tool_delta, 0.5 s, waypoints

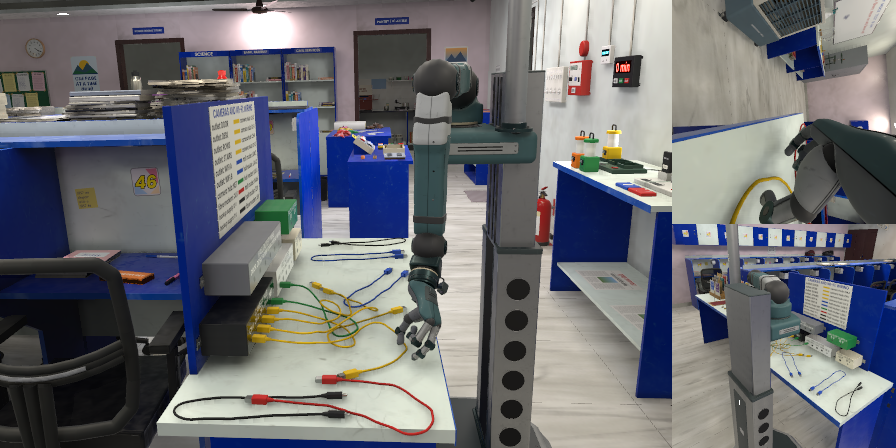R 129 527 1034, -56 81 -18, 31 0 -95, 38, tips 18 10 115, 15 83 117, 6 44 74. Base. Camera 546, -1 24 97, 100 3 0

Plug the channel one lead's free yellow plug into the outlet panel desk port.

R480500473500500500501t498500500i500501499m499500500 B500500500
